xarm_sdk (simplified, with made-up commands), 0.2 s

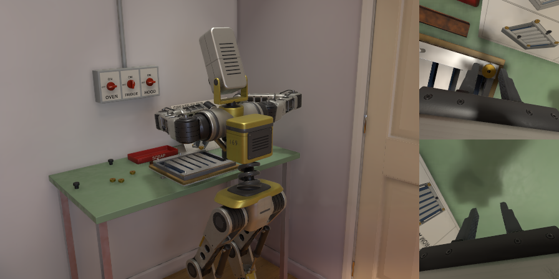R 382 -373 87, 0 0 -100, -100 3 0, 42. L 438 -145 80, 34 2 -94, 6 -100 0, 37. Base. Camera -1125 1066 652, 75 -61 -27, -64 -77 -3
right.set_servo_cartesian([382.5, -372.8, 87.1, -179.9, 0.0, -91.8])
right.set_gripper_position(322)
left.set_servo_cartesian([438.3, -145.5, 80.1, -179.9, -19.9, 3.2])
left.set_gripper_position(287)
base.move(0.0, 0.0, 0.0)

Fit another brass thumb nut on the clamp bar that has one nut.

right.set_servo_cartesian([382.4, -372.7, 87.1, -179.9, 0.0, -91.8])
left.set_servo_cartesian([442.3, -104.7, 88.1, -179.9, -17.7, 7.4])
base.move(-0.2, 0.0, 0.0)
